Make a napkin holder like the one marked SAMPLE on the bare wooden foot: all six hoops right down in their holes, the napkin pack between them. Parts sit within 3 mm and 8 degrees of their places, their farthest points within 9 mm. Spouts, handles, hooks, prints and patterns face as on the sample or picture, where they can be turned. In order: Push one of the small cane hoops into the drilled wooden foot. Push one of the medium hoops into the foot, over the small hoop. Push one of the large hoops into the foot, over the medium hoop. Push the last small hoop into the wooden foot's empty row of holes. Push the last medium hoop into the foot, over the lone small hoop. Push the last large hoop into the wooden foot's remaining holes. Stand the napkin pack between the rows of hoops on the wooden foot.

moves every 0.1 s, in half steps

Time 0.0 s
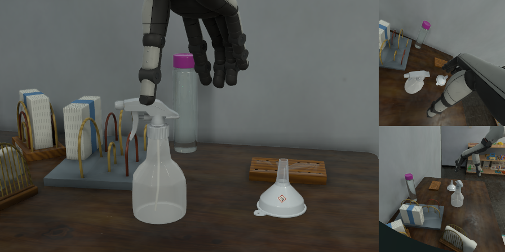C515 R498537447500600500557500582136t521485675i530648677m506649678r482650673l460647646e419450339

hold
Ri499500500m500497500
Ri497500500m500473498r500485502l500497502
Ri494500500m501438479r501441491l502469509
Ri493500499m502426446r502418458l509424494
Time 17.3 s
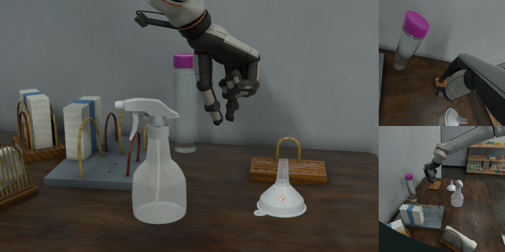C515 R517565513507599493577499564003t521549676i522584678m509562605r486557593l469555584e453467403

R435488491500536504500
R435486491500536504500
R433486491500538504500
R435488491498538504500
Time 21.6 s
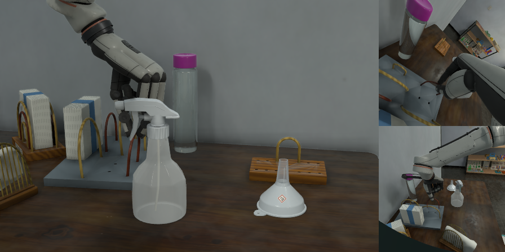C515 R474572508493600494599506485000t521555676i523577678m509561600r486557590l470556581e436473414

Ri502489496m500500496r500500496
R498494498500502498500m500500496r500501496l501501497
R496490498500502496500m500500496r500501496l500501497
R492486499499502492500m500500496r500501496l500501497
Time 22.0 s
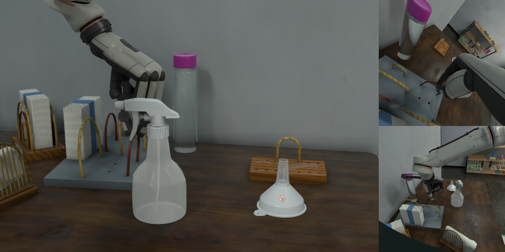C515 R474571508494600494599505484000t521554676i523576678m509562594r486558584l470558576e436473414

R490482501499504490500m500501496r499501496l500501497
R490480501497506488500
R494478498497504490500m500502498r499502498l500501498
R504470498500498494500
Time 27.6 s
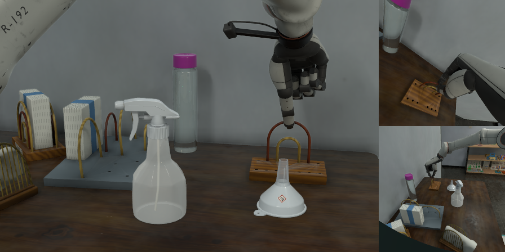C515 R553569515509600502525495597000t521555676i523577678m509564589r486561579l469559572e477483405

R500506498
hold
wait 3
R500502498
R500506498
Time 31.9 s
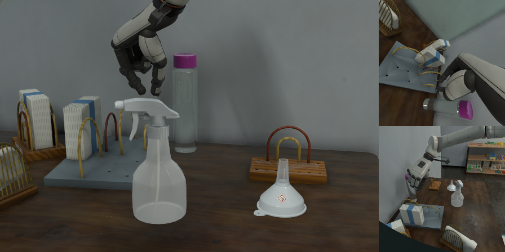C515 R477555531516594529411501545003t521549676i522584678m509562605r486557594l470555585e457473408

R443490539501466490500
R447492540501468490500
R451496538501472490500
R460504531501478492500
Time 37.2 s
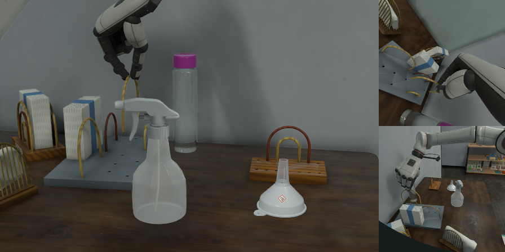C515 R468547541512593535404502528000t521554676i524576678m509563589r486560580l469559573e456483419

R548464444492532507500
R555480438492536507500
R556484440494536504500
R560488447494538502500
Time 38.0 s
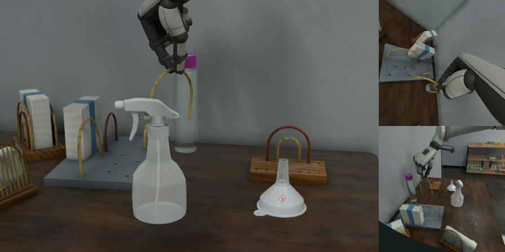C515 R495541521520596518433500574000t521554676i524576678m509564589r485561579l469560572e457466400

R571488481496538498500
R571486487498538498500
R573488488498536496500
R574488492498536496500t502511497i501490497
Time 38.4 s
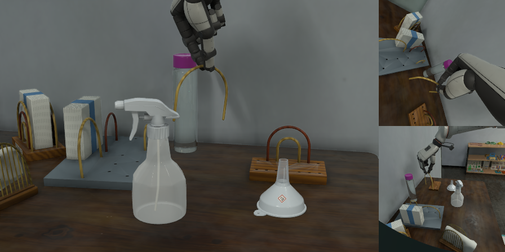C515 R511539518525597509457503590000t521554676i524576678m509564589r485561579l469560572e459466398

R574488494500538494500
R574488496499538492500
R574486498499536492500
R574488498499536492500
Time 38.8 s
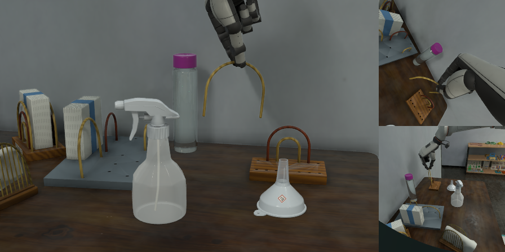C515 R528537517529596500484505599000t521554676i523576679m509564589r485561579l469560572e461468399

R576490498501536490500
R576488498501536490500
R574494498501536490500
R572512498501534488500
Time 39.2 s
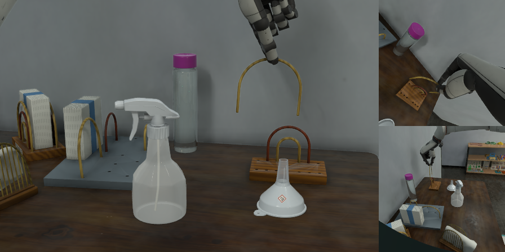C515 R545536516533594492512504599000t521554676i523576679m509564589r485561579l469560572e465472402

R564536499501530488500
R542562501501520490500
R520580500500510494500
R506578500500504496500
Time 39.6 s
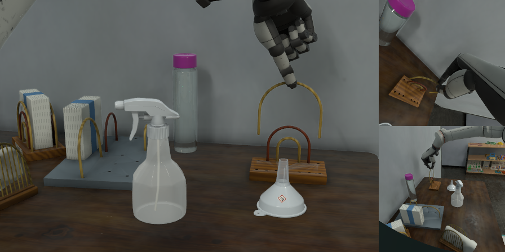C515 R553550516535593487526504597000t521554676i523576679m509564589r485561579l469560572e468476406

R500566498
R498544498
R498526498
R498510498
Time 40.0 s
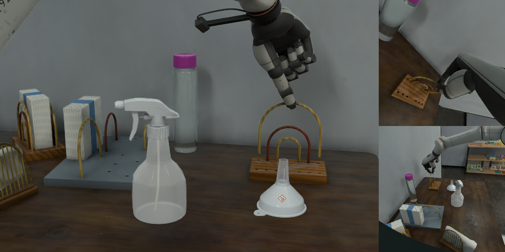C515 R553559516536592487526503597000t521554676i523576679m509564589r485561579l469560572e468478407

hold
hold
hold
R500500498
R500504498502498500500
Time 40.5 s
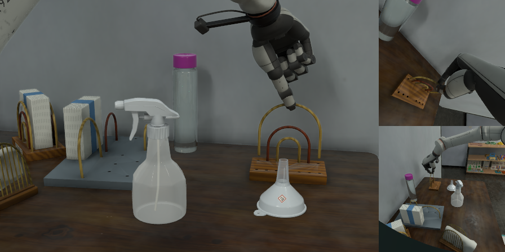C515 R553559516536592488526503597000t521554676i523576679m509564589r485561579l469560572e468478407

R500506498
R500504498502498500500
R500502498
hold
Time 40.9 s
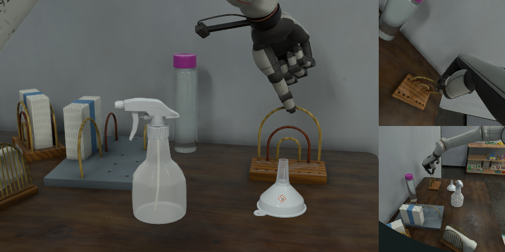C515 R553561516536593489524502597000t521554676i523576679m509564589r485561579l469560572e468477407

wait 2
R498500498
R496502498
R498504498
R500504498
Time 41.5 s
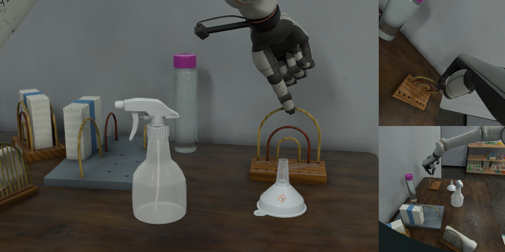C515 R553561516536592489524502597000t521554676i523576679m509564589r485561579l469560572e468477407

R500508498
R498510498
hold
R500506496
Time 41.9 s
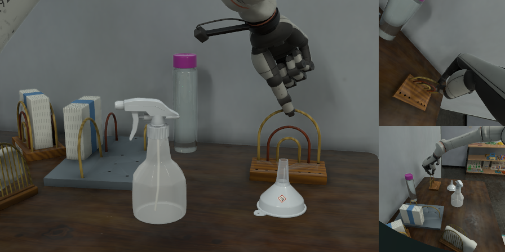C515 R552562516536593489524502597000t521555676i523576679m509564589r485561579l469560572e468478407

R502504496498500500500
hold
hold
R502500496
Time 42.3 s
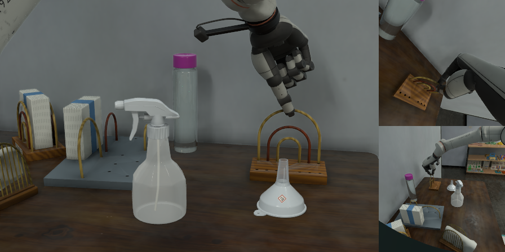C515 R553562516536592489524502597000t521554676i523576679m509564589r485561579l469560572e468478407

R502494496
R502490498
R502486498
R500488498
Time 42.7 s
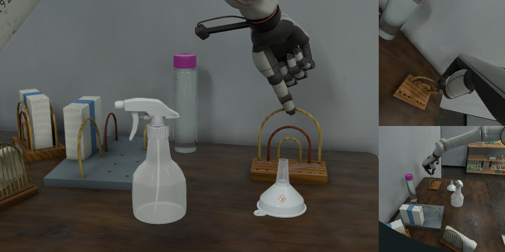C515 R553561516536592488524503597000t521554676i523576679m509564589r485561579l469560572e468478407

hold
hold
hold
hold
R500500498502500500500
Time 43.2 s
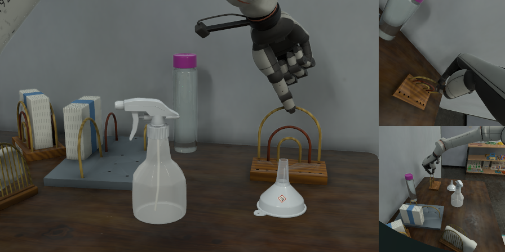C515 R553561516536592489524502597000t521554676i523576679m509564589r485561579l469560572e468478407

R502502498
R502504498
R500506498
R500508498
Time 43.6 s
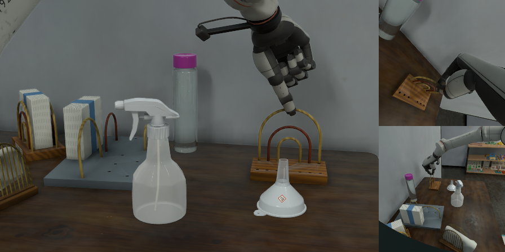C515 R553562516536592489524502597000t521554676i523576679m509564589r485561579l469560572e468478407

R500508498
R500508496
Rt503510497i502489496
hold
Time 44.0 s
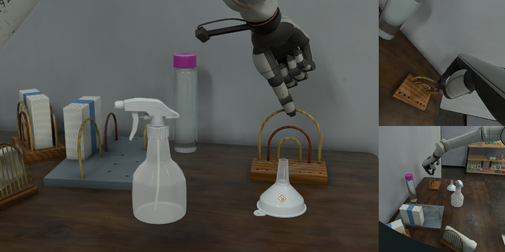C515 R553562516537592489524501597000t521554676i523576678m509564589r485561579l469560572e468478407

hold
R500500496
R500494496
R500490498
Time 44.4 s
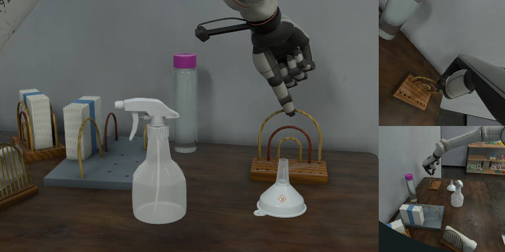C515 R553562516536593489524502597000t522554677i523576678m509564589r485561579l469560572e468478407

R500486498
R498488498
hold
hold
R500498498
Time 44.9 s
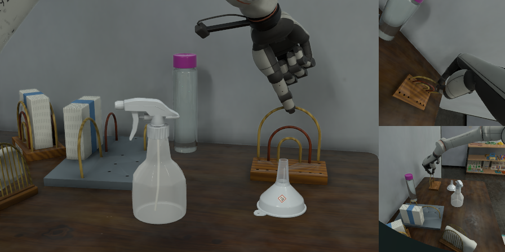C515 R553561516536593489524502597000t522554677i523576678m509564589r485561579l469560572e468477407

hold
R502500498498500498500
R502504500496498498500
R500506500
R500506498
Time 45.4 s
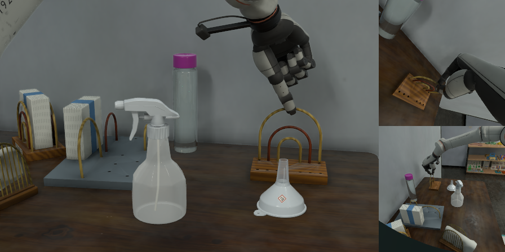C515 R553561516537592488524504597000t522554677i523576678m509564589r485561579l469560572e468478407

R500508498
R500510498
hold
hold
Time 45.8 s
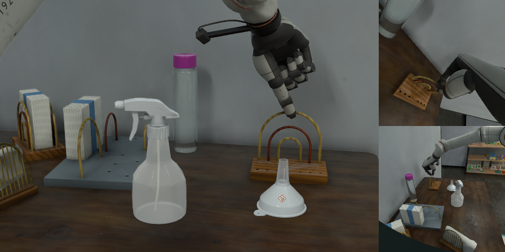C515 R553563516537592488524504597000t522554677i523576678m509564589r485561579l469560572e469479408

hold
R498502498
R498506498
R500508498
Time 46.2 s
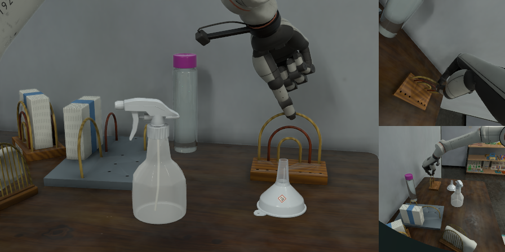C515 R553564516537592488523503597000t522554677i523576678m509564589r485561579l469560572e469479408

R500510498
R500510498
R498506498
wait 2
Rt502508497i501493497
R500502496t500503499i500497499
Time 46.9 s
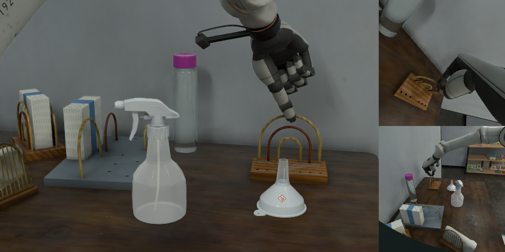C515 R553566516537592488524503597000t521554676i523576678m509564589r485561579l469560572e469479408

R500500496t500499500i500501500
R498496498t500499500i500501500
R496490498t501498500i500502500
R492480501t501498500i500502500
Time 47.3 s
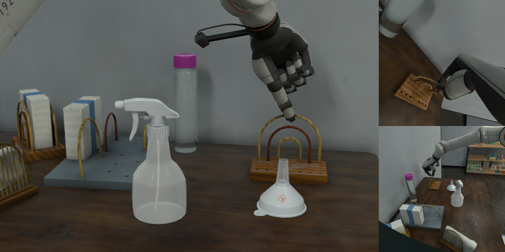C515 R553565516537592488524504597000t521552676i523578678m509564589r485561579l469560572e469479408

R482470501500496500500t500495500i499507500m500499502r500499502l500499502
R470468500498490502500t500497500i499506500m500500503r500500505l500500504
R456478499498480504500t500499500m500498510r500499506l500499505
R446490496498470506500m500499506r500499504l502497508
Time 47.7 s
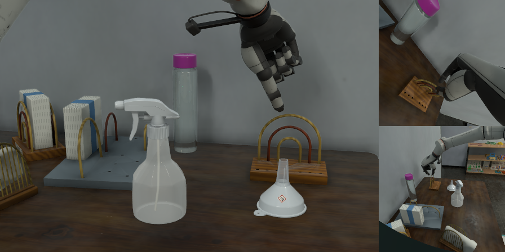C515 R545560517537593491512505599003t521549676i522584678m509562596r486560585l468558577e466475406

R438498497497464508500m500499509r500496506l502497505
R434496497497464508500m500500508r500498507l501498504
R434498497499464508500r500498505l500500503
R433498495499464508500r500500503
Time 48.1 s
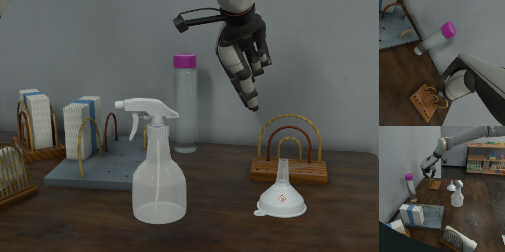C515 R531560517534594499485507599003t522549676i522584678m509562605r486557592l469556584e463471402

R434498497499462508500r500500502l501500501
R432498497498462506500
R432498497498462506500
R432498497498462506500
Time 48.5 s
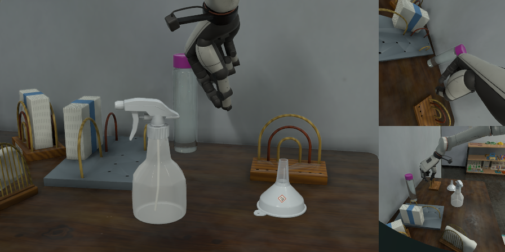C515 R516560517531595507457507590003t522549676i522584678m509562605r486557594l470556584e461469401

R434500499498462504500
R434500501498462502500
R434500503500464502500
R434498505500464502500
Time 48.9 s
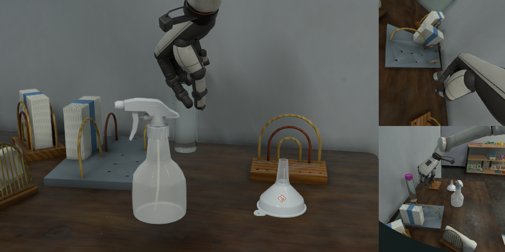C515 R501560518528595515434507575003t522549676i522584678m509562605r486557594l470556584e459468401

R436498509500462500500
R439500513500462500500
R441502519500462500500
R446500524502462498500
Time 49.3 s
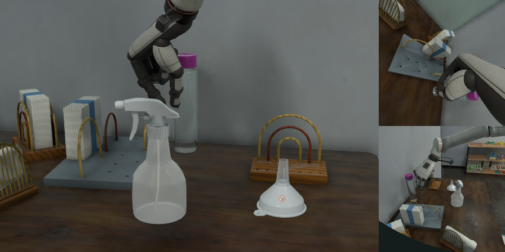C515 R488560523524594523416509553003t522549676i522584678m509562605r486557594l470556584e457470405

R447498536502464496500
R452500548502464496500
R456508558502464496500
R465520561502468496500
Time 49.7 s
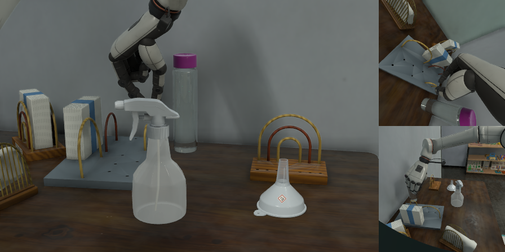C515 R477561534520593530405512528003t522549676i522584678m509562605r486557594l470556584e457479415

R476532548502478496500
R486542531504486498500
R497534516504494500500
R502522506502498500500
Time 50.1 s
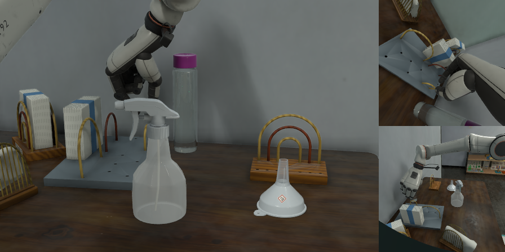C515 R475569541519593533403513519003t521549676i522584678m509562605r486557594l470556584e458490423

R502506500
hold
hold
hold
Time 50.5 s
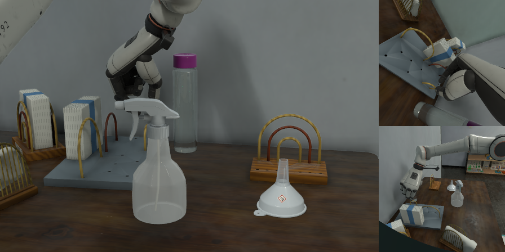C515 R475570541519592533403513519003t521549676i522584678m509562605r486557594l470556584e458491423

R502506498
R504514500
R504526502
R504530504
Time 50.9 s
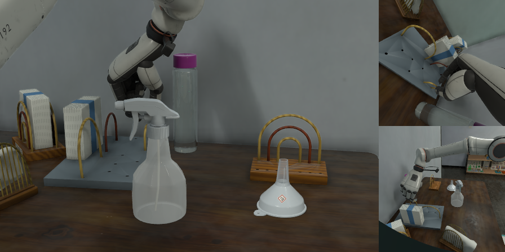C515 R475574542519593533403513519003t521549676i522584678m509562605r486557594l470556584e458492424

R504528502
R502518500
R502506498
hold
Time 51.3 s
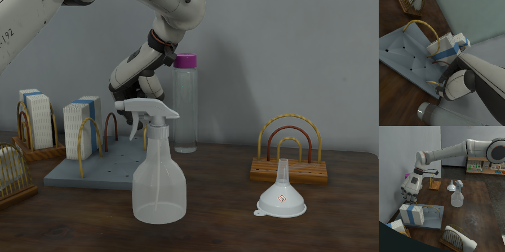C515 R476578543519592533403513519003t521549676i522584678m509562605r486557594l470556584e459494425

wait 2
R500500498t500505500i501495500
R500502500
Rt500504500i501495500
Rt500504500i500495500
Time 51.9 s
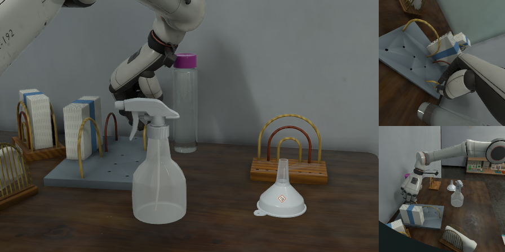C515 R476578543519592533403513519000t522553677i523580678m509562605r486557594l470556584e459495426

R500498496t500504500i500495500
Rt500501499i500498499
Rt501505498i501494497m500500498r500500498l500500499
Rt501510496i502490496m500500495r500500496l501500496
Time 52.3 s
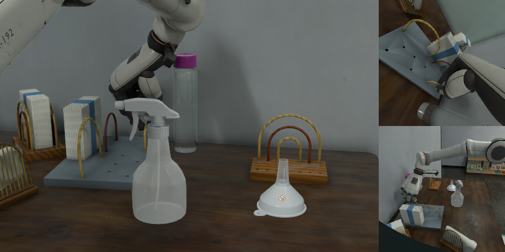C515 R476578543519592533403513519000t521554676i523577678m509562604r486557593l470556584e459495426

Rt501511496r500500496
Rm500500495r500500496l501501496
R500496498m500500496r500500496l501501496
R500490498500502500500t501509497i502490496m500500496r500501496
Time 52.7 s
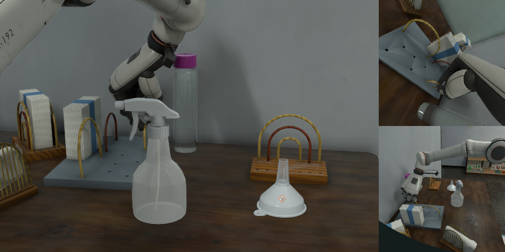C515 R476578543519592533403513519000t522555676i524577678m509562598r486557588l470557579e459495426

R500480498500504502500m500500496r500501496l500501497
R502468498502506502500m500500496r500501496l500501497
R504462494502508502500i501490497m500500496r500501496l500501497
R510462479500512504500m500501496r499501497l500501497
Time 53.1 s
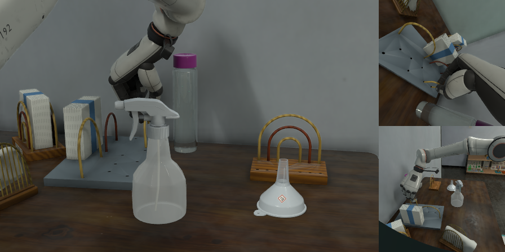C515 R476573543520592533404512524000t522555676i524577678m509562592r486558582l470558575e459491424

R523466464496518506500
R536476449496526506500m500501498r499502498l500501499
R540488441496532506500
R544496440494534506500
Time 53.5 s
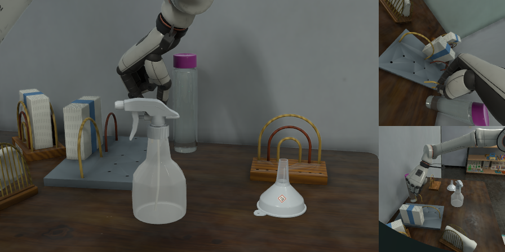C515 R483568533521594527409508541000t522555676i524577678m509564589r486560580l469559573e459480415

R548496448494534506500
R553496456496536504500
R553494462496536502500
R556494466496534502500
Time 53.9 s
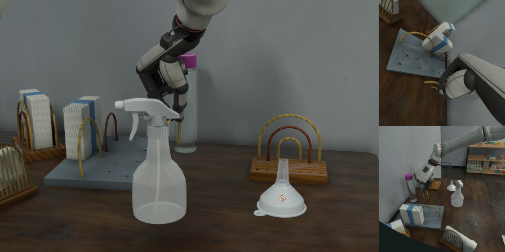C515 R494568522523596518424506564000t522555676i524577678m509564589r485560580l469559573e460473407

R556496470496534502500
R556498472496536500500
R556496476496534498500
R558494477498534498500
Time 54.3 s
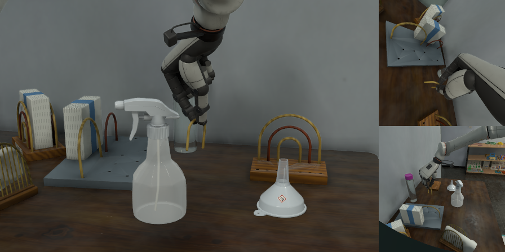C515 R507568516525597509443507582000t522555676i524577678m509564589r485560580l469559573e462471403

R559496479498536498500
R561496479498536496500
R559496481498534496500
R559496481498534494500
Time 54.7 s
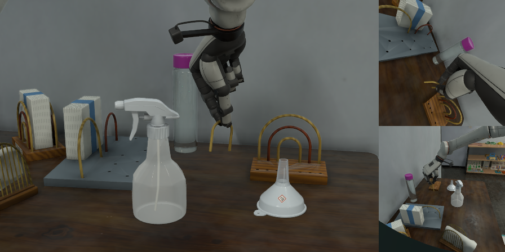C515 R520567512526596500467509594000t522555676i524577678m509564589r485560580l469559573e463470401

R561496481498536494500
R561494481497536492500
R559496483499534492500
R559496483499534492500
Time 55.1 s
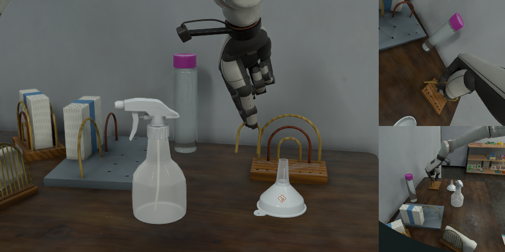C515 R533567507528595491494511599000t522555676i524577678m509564589r485560580l469559573e465470400

R559498481497534490500
R557498484497532488500
R553502486499530490500
R545508487499526490500
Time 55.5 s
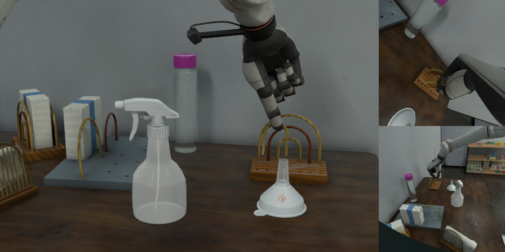C515 R546567503530594483519512597000t522555676i524577678m509564589r485560580l469559573e466472402

R533516487499520492500
R517520493500510494500
R506516498
R500508500
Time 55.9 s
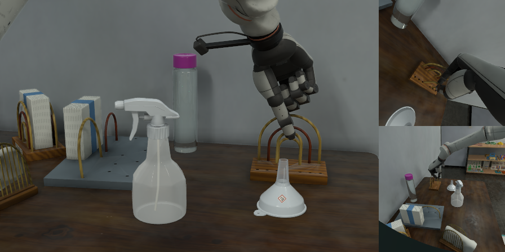C515 R551571502531593480529511595000t522555676i524577678m509564589r485560580l469559573e468474403

R498502498500500498500
hold
hold
R500502498502500498500
